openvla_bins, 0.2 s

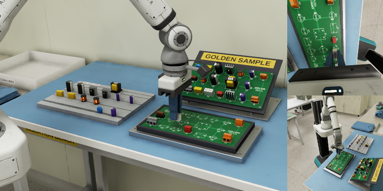R 89 52 1088, 4 92 39, -52 35 -78, 12. Base. Camera 553, -5 -92 -39

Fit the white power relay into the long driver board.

129 134 130 128 128 128 0 128 128 128
